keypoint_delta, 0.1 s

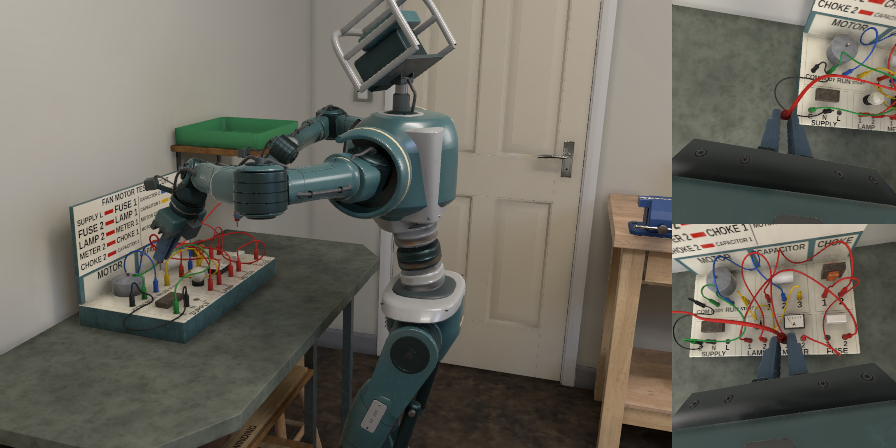R -244 473 1785, -56 82 10, 18 0 98, 11. L -360 469 1424, -46 86 22, 44 0 90, 11. Base. Camera 701, 0 27 96, 100 -1 0

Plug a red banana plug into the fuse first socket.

R500500500502501511498501489 L500500500495500490505500510 B500471501
